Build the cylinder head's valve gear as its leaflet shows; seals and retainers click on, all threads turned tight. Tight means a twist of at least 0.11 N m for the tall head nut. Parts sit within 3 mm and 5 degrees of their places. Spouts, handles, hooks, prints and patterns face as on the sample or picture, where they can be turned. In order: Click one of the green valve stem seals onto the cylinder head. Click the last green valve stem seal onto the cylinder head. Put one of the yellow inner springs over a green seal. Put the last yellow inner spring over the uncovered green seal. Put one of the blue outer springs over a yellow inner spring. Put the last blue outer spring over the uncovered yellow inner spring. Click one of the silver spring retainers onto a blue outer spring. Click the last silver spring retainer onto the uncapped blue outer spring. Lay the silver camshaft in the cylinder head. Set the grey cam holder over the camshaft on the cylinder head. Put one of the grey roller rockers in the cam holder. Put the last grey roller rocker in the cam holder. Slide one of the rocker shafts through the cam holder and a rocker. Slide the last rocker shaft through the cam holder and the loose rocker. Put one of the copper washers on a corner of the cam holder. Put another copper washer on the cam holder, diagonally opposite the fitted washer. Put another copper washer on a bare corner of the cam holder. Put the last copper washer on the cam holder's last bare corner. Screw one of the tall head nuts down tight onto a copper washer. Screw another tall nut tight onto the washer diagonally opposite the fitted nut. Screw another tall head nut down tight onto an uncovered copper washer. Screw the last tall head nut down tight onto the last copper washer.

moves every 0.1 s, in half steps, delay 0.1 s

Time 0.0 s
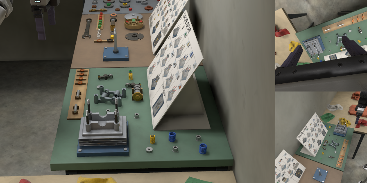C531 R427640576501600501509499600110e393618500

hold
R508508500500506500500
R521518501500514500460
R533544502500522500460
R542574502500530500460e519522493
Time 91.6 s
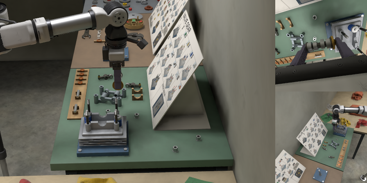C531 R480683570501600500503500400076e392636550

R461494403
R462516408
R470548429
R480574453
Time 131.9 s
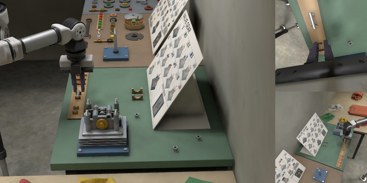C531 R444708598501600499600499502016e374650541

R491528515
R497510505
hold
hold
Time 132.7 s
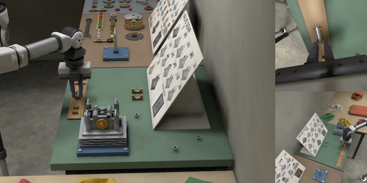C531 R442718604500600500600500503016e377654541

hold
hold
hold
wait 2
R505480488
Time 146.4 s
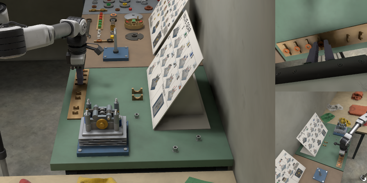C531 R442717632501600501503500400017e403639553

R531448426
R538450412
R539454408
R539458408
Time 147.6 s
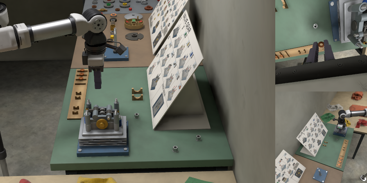C531 R465691576500600501503501400017e380638545

R541472403
R541474401
R541478401
R541486401
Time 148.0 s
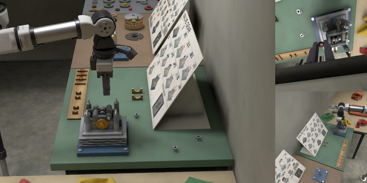C531 R473685558500600501503501400017e383639546

R538496406498502499500
R528514433
R515530463
R507524488
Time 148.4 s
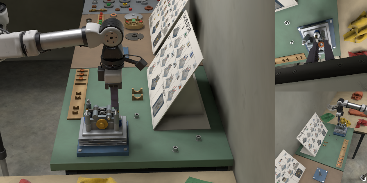C531 R480685539501600501502501400017e391641547

R501510498
hold
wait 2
R502502500
R502506500
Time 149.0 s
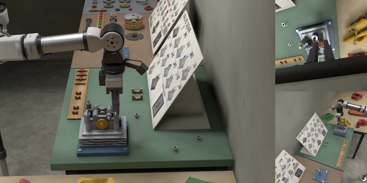C531 R481688538501600501502501400017e391642547

R502508500
R500510500
R500510500
R500510500
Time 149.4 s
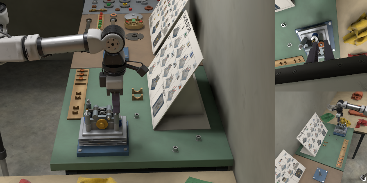C531 R481689538501600501502501400017e391643547

R500510500
R500510500
R500510500
R500508502
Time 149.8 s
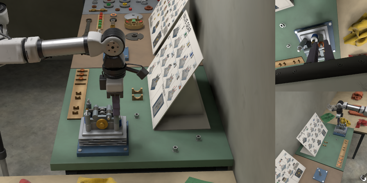C531 R481691538501600501502501400017e391644546

R499506502
hold
R500502500
hold
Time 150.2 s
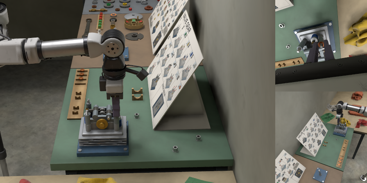C531 R481692538501600500502500400017e391644546

R500502500500500500510
R500502500500500500504
hold
hold
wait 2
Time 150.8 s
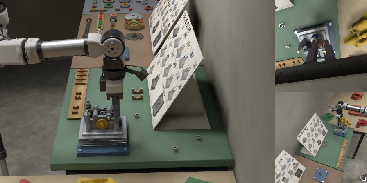C531 R481692538501600500502500400021e391644546

R500496500
R500476500
R500454506500500500505
R488448534
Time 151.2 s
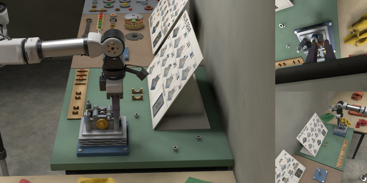C531 R481692538501600501502501400021e391644546

R477460564
R466484587
R463504598
R460518603
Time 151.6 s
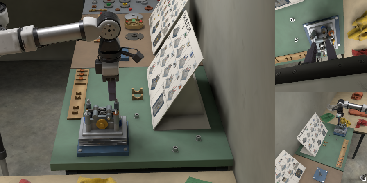C531 R477683549501600500502500400026e387638547

R460522603e478502495
R460524603502500501500
R462526602
R462528602
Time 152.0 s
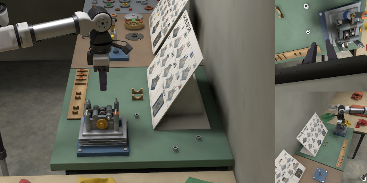C531 R470686568501600500502500400026e382638546

R461528601
R461530601
R461532601
R461532601
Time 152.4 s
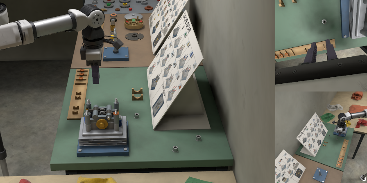C531 R462692589501600500502500400026e382637546

R463534600e540518502
R463536598e552534501
R463538598e558526508
R462538596
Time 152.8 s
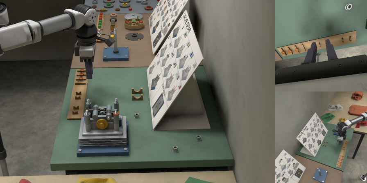C531 R453700612501600500502500400026e390639547

R464540596
R465546591
R466548585
R473546567
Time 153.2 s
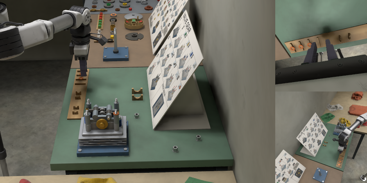C531 R446707630501600500502500400026e403639553

R482540544
R493524520
R498508507
hold
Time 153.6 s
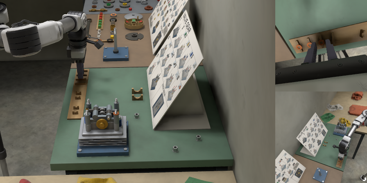C531 R441717643501600500502500400026e413641558

hold
R500510498
R499518496500498500474
R500514498
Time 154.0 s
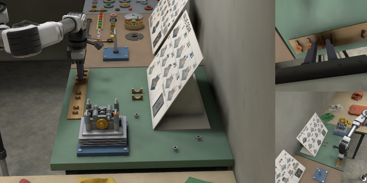C531 R441718643501600501502501400026e413641558

hold
hold
hold
hold
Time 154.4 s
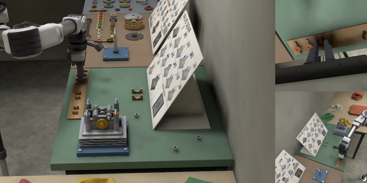C531 R441719642501600501503501400017e414642558

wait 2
R502482485
R506462467
R512448443
R516444424
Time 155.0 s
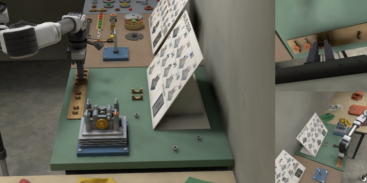C531 R442716639501600501503501400017e410640556

R519446411e414500462
R517450405e415506466
R519454402e421506473
R519456402e429504479
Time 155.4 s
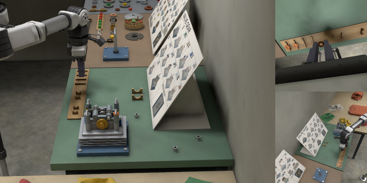C531 R445704622501600501503501400017e392640548

R519458402
R520460400
R520462400
R520462400498502500500
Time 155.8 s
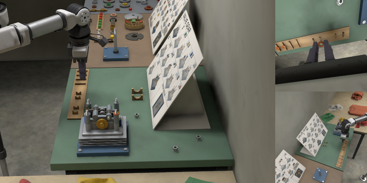C531 R449696604501600501503501400017e378641544

R520464398
R522468398
R521470396
R521474396
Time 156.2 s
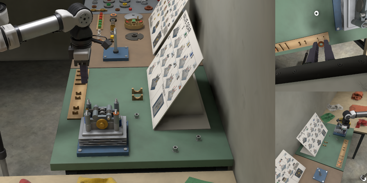C531 R453688582500600501502501400017e371641543

R519482396
R519492402
R513512429
R507528461
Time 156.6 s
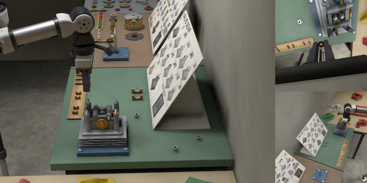C531 R457683558500600501502501400017e370642543

R503526487
hold
hold
hold
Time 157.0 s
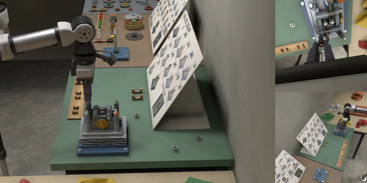C531 R458688553500600500502500400017e370645542

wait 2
R500502500
R500504500
R500506498
R500508500
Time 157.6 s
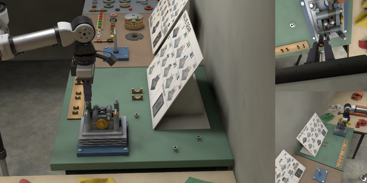C531 R458688553500600500502500400017e370645542

R500510500
R500510500
R500510500
R500510500
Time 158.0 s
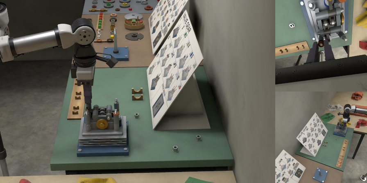C531 R458690553500600500502500400017e369646542

R500510500
R500510500
R500508500
hold
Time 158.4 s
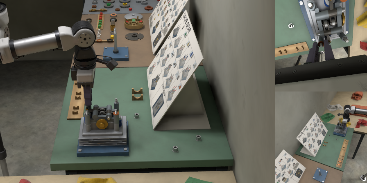C531 R458692553500600500502500400017e369647542

hold
R500502500500500500510
R500502500500500500504
hold
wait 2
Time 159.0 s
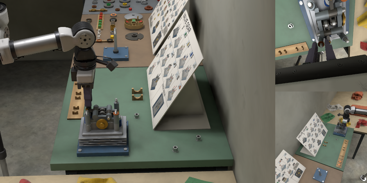C531 R458692553500600500502500400027e369647542

hold
R500486500
R502462500
R499450519500500500503
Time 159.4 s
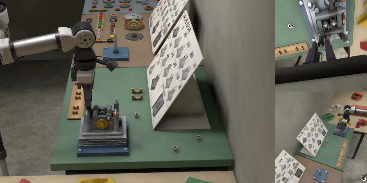C531 R458692553500600500502500400021e369647542

R492454551
R486474582
R481496598
R481514606
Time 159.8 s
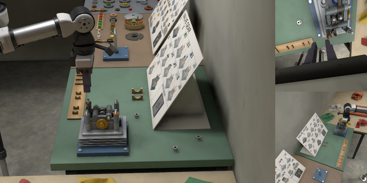C531 R457683562501600500502500400024e370641543

R482524608
R481528606
R481528606e530502503
R481530606
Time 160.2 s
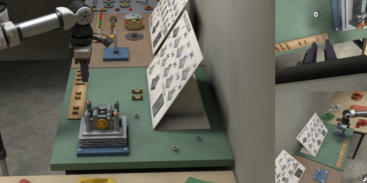C531 R453687584501600500502500400024e373639544

R481532604
R481534604
R481536604
R480538602
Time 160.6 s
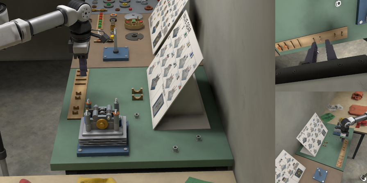C531 R449694606501600500502500400024e382638546

R482540601
R482540601e589514527
R482544599e598534529
R483548597e599528539
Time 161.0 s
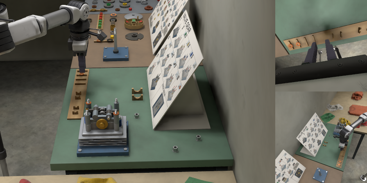C531 R446701625501600500502500400024e398637551

R482550593e593514551
R485550580
R489548556
R495534530
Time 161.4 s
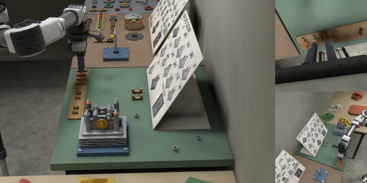C531 R442713647500600500502500400024e418641561

R497516513
hold
hold
hold
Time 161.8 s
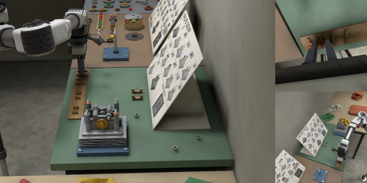C531 R441717651500600500502500400024e422643564

hold
R500508498
R500516498500500500476
R500514500
hold
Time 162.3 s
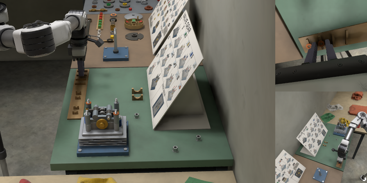C531 R441719651500600500502500400023e422644564

hold
hold
hold
R506482484
R514462466
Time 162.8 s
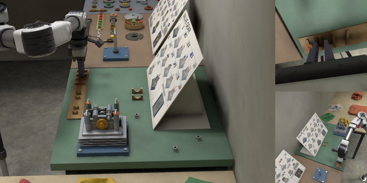C531 R441719651500600500502500400017e423644564

R525450442
R530448424
R536452413
R538454406
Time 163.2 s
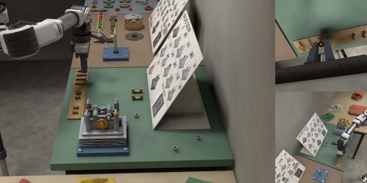C531 R446709638501600501502501400017e411641557

R538458406
R540458405
R540462405e451510477
R540462403
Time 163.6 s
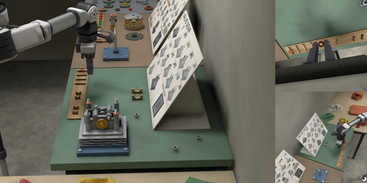C531 R455700618500600501502501400017e397641549

R539466401
R539466401
R541468403
R541468401
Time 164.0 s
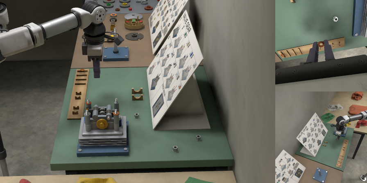C531 R463692597500600501502501400017e389643546

R541470401
R541472401
R540476399
R540478399
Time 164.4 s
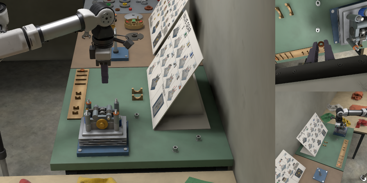C531 R471686577500600501502501400017e387642546

R540484399
R540494405
R528516431
R515530463
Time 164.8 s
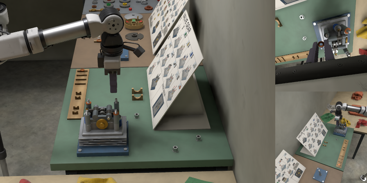C531 R479684556500600501502501400017e390643546

R507526486
hold
hold
hold
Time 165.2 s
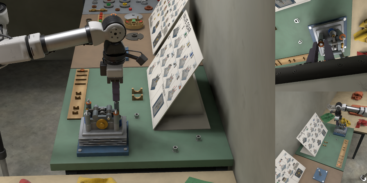C531 R480688553500600501502501400017e391645546

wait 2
R500502502
R500506502
R500508502
R500510500
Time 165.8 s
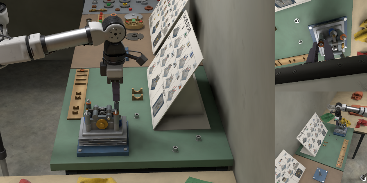C531 R480689554500600501502501400017e391645546

R500510500
R500510500
R500510500
R500510500
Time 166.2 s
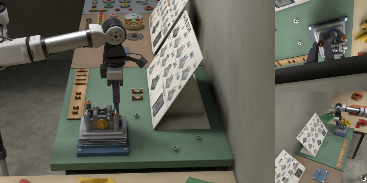C531 R480690554500600501502501400017e391646546

R500510500
R500508500
R500506500
hold
